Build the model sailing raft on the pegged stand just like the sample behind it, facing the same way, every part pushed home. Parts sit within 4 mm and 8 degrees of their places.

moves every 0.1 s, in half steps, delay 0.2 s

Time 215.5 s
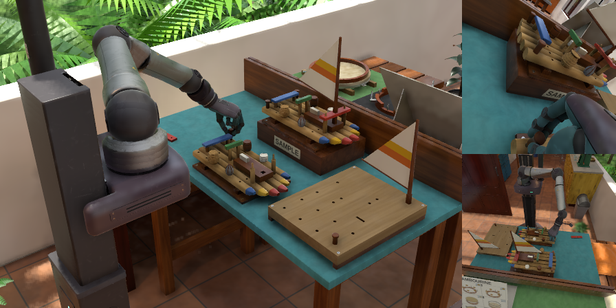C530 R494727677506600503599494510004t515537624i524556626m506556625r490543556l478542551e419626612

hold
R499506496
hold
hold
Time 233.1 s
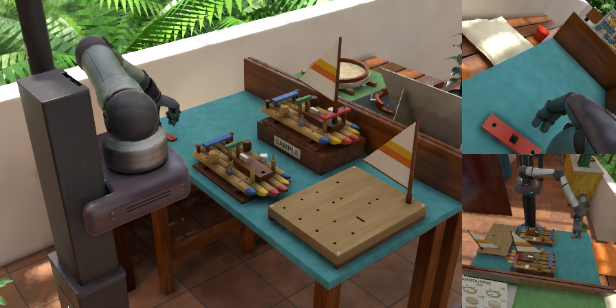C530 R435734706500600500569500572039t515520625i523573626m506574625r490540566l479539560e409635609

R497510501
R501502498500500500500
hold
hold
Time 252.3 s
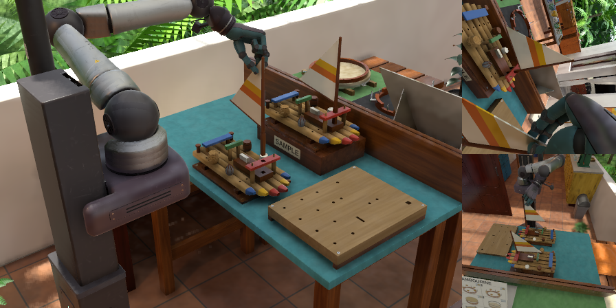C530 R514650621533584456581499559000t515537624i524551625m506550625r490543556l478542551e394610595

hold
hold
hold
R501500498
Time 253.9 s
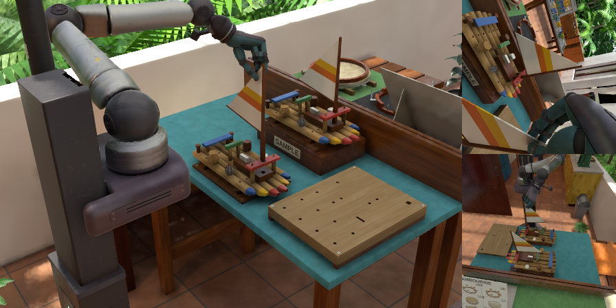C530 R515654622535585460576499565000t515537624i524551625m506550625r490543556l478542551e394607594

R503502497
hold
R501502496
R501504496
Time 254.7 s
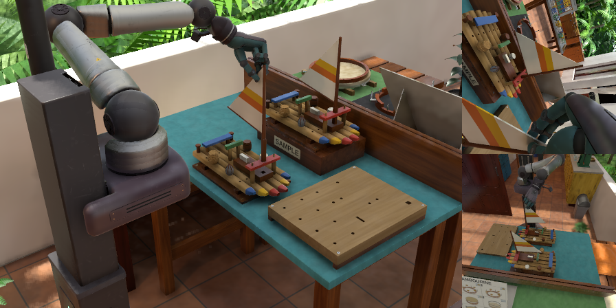C530 R515655622535585460576499565000t515537624i524551625m506550625r490543556l478542551e395607594

R501506498500500500500
R503506492502500501500
R503504492
R500504494500500500500
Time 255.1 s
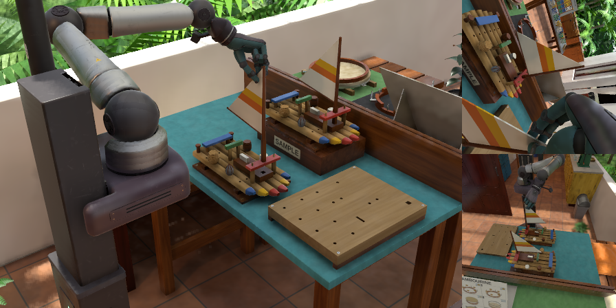C530 R515656622535585460576499565000t515537624i523551625m506550625r490543556l478542551e394608595

R499504497
hold
hold
hold
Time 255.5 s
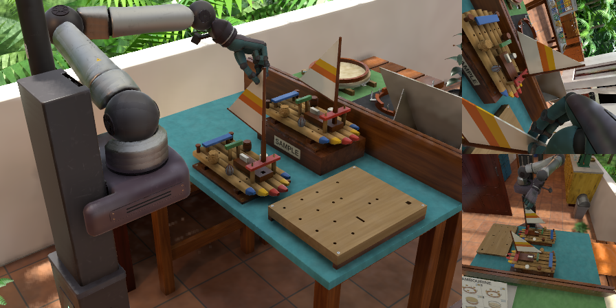C530 R515657622535585460576499565000t515537624i523551625m506550625r490543556l478542551e394608595

R501502496t500509497i499495498
R502502494t501516494i498492497m500493497r500500501l500500501
R504504489504500501500t501519493i497490496m500492496
R505502485506500502500e506478494
R505504487t501520492
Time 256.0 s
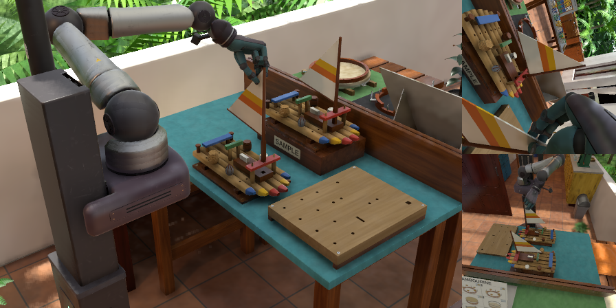C530 R515657622535585460576499565000t515538624i523550625m507549625r490543556l478542551e394608595

Rr500500499l501500499
R503504492502500501500
R501504490
R501504492
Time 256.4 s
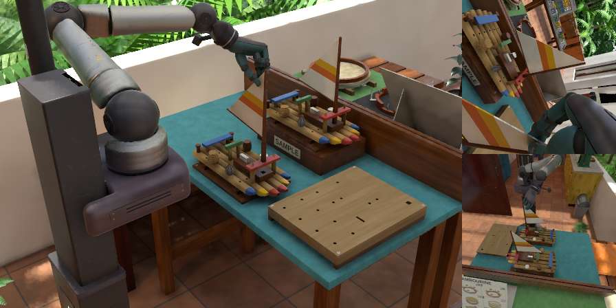C530 R516658621535586462576498565000t515538624i523550625m507549625r490543556l478542551e395605594

R499506496
R501508496502500501500
R503510492504500501500
R502512494502500501500
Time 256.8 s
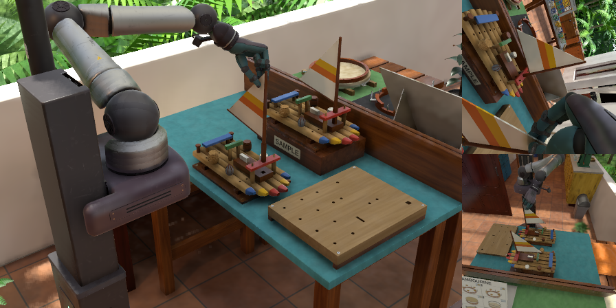C530 R516659620534586463576498565000t514538623i522550625m507549625r490543556l478542551e395605594

R501514498500500500500t503519492m498492495
R501514498
R502512494
R501512496
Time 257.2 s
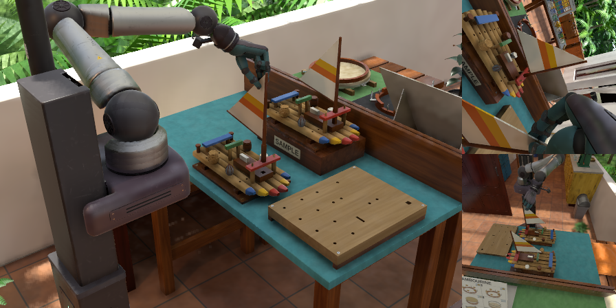C530 R516660620534586463576497565000t514538623i522550625m507549625r490543556l478542551e395604594

R498512499
R499514497
R502514494
R501514496
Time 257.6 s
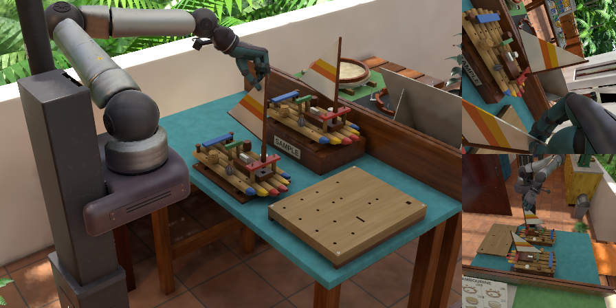C530 R516661620534586463576497565000t514538623i522550625m507550624r490543556l478542551e395605594

R501514498
R501514498
R502512494502500501500
R502512494
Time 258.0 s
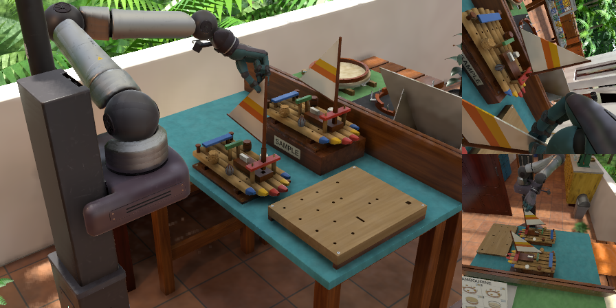C530 R516663620534586463576497565000t514538623i522550625m507550624r490543556l478542551e395606594

R501512496500500500500
hold
hold
R499506496
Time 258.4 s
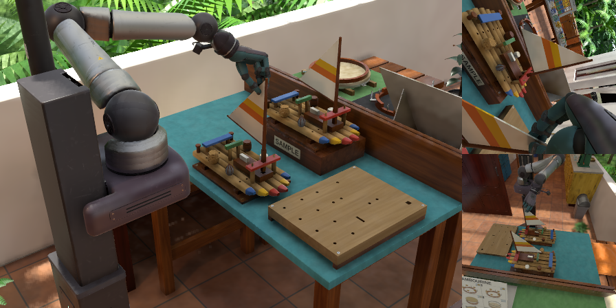C530 R516664620534587464576497565000t514538623i522550625m507550624r490543556l478542551e395606595

hold
hold
R497502497501502498500
R494500498501504496500
R494498498
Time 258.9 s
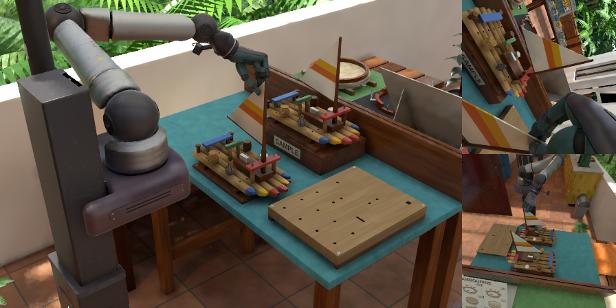C530 R516664620535586464576497565000t514538623i522550625m507550624r490543556l478542551e395606595

Rt504519492m498491495
R499502497
R499504497499502497500
R499506496500502500500
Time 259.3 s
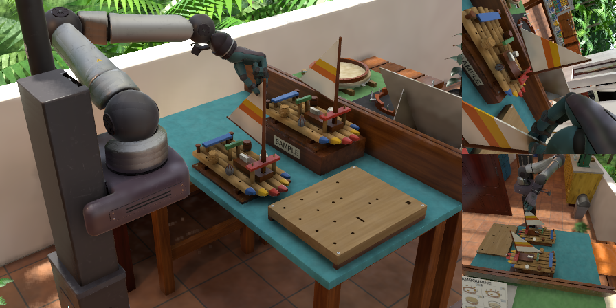C530 R515664620535586463577496564000t515538623i522550625m506550625r490543556l478542551e394609594

R502506494502500501500
R501508496500500500500
R501510498
R501510498500500500500
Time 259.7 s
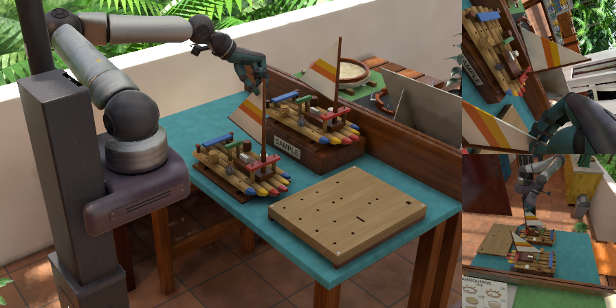C530 R515665620535586463577495564000t514538623i522550625m505550624r490543556l478542551e393610595

R502510494
R503510492
R501510496
R499512502498500499500e499506502
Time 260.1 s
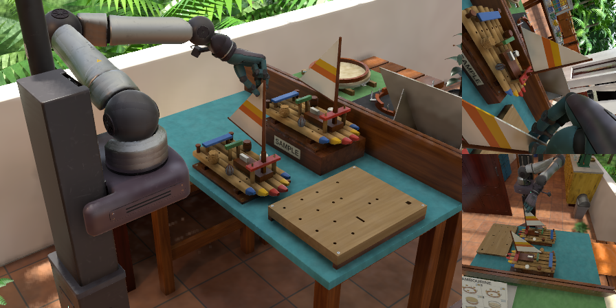C530 R515666620536586463577495564000t514538623i522550625m505550624r490543556l478542551e393610595

R497512503
R500512500
R501512496499500502500
R501512498497500501500
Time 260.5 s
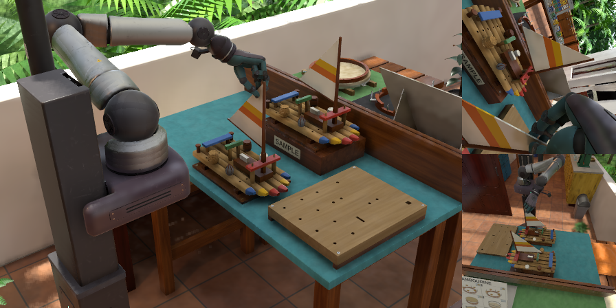C530 R515667621536586463577495564000t514538623i522550625m505550624r490543556l478542551e393610595

R499512504496500499500
R499512502498500499500
R500512500
R500512500
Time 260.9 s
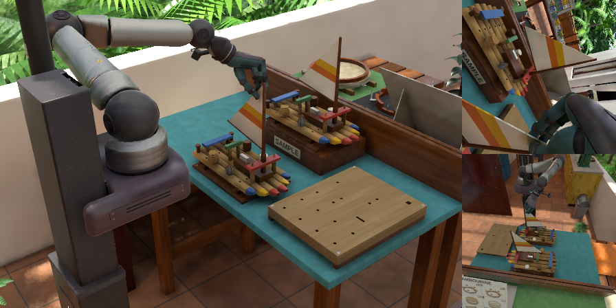C530 R515668621536585462577496564000t514538623i522550625m505550624r490543556l478542551e393612596

R497512501496502499500
R497512503
R499512502
R501506498
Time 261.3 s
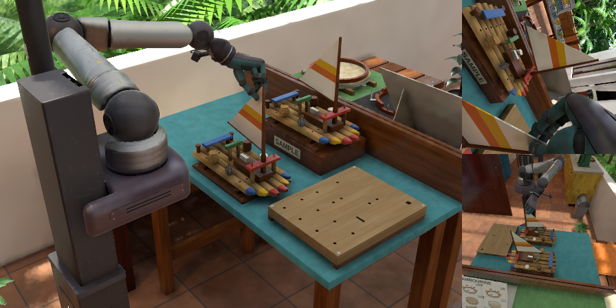C530 R514669622536584461577496563000t514538623i522550625m505550624r490543556l478542551e393614596

R501502496
hold
Rt504518493m501491496
hold
hold
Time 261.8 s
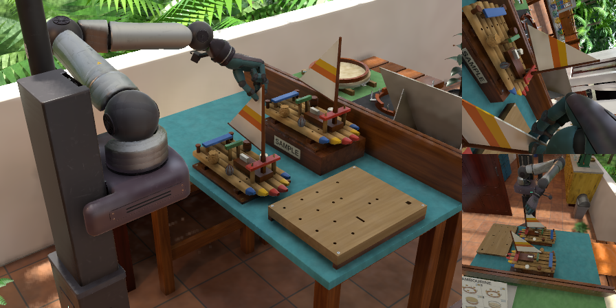C530 R514670622536584460578497563000t514538623i522550625m505550624r490543556l478542551e393615596

hold
Rt502514495i499493497m498493496
Rt500505499i500498499m499498499
Rt500499500i500501500m500501500
Rt500497500i500503500m500503500
R501500496t500495500i500505500m501505500
Rt500486500i500516501m501518500r500498504l500499504
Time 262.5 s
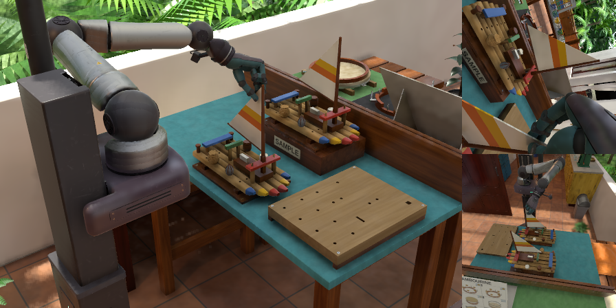C530 R514670622536584460578497563000t515537624i523551625m508550625r490543556l478542551e393615596

Rt500488500i500516500m500517500r500499504l500499503
Rt500494500i500512500m499512500r500498507l501498506
Rm498504500l500499503
Rr500500504l500500503
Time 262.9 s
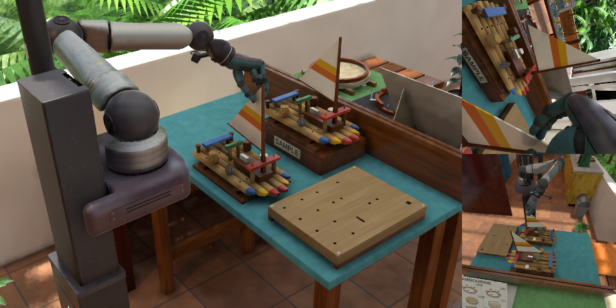C530 R514670622536584460578497563023t515526624i523563625m509564625r490541559l478541553e393615596

Ri501500500m499500500r500500502l500500502
Rr500500502
Rr500500502
Rr500500502l500500501
Rl500500501
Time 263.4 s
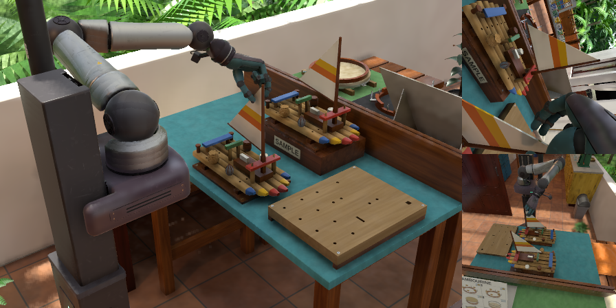C530 R514670622536584460578497563028t515525624i524568625m507568625r490541565l478540558e393615596

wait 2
R496490501
R491478507
R484460516
R473446522
R451434530
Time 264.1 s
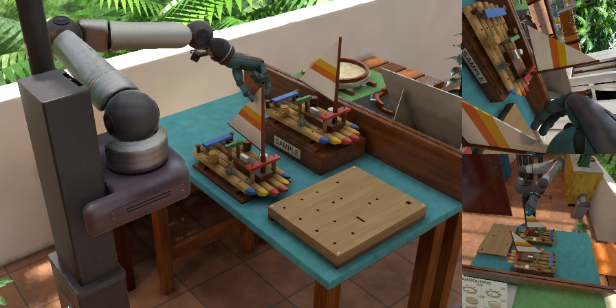C530 R514668623536584460578497563028t515525624i524568625m507568625r490541566l478540559e392615596

R429428532e458532475
R412440528e447560471
R406458520e445582470
R421478513e459576477
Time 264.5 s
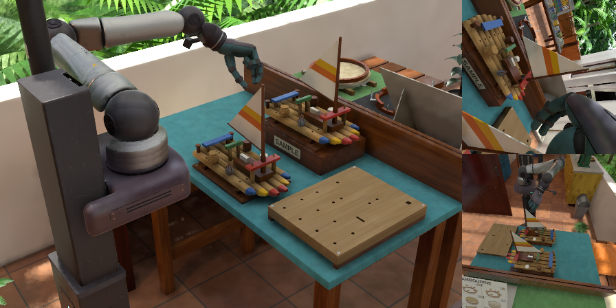C530 R507659627536584460578497563028t515525624i524568625m507568625r490541566l478540559e388616593

R442488507e474560484
R467494503e486532491
Re493516495
hold
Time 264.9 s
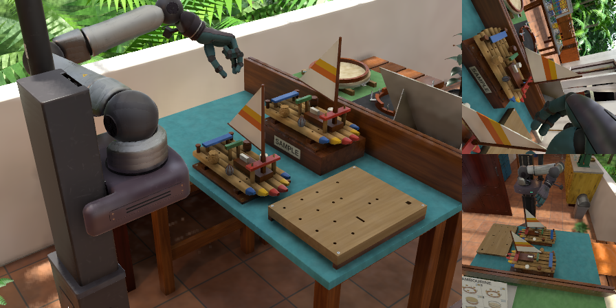C530 R494654630537584460577496563028t515525624i524568625m507568625r490541566l478540559e381628589

hold
hold
hold
hold
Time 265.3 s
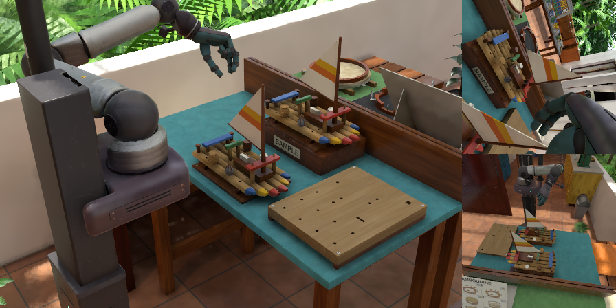C530 R492654631536584460578497563028t515525624i524568625m507568625r490541566l478540559e380630588

R503500497
hold
hold
hold
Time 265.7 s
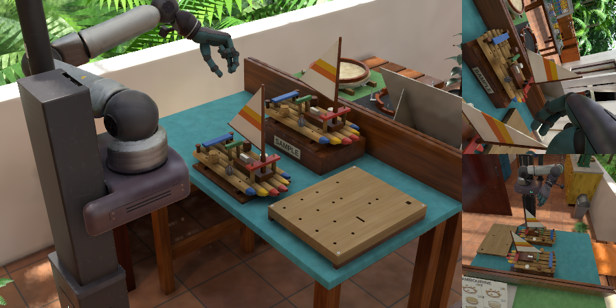C530 R492654631536584460578497563028t515525624i524568625m507568625r490541566l478540559e380630588

hold
hold
hold
hold
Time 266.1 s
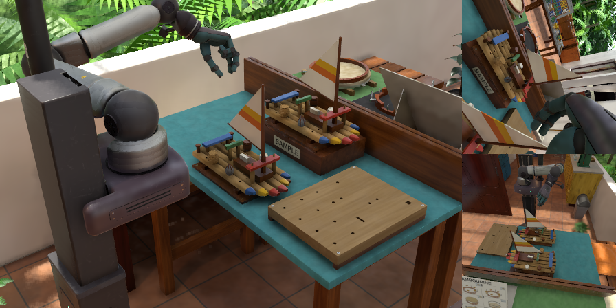C530 R492654631536584460578497563028t515525624i524568625m507568625r490541566l478540559e380630588

done
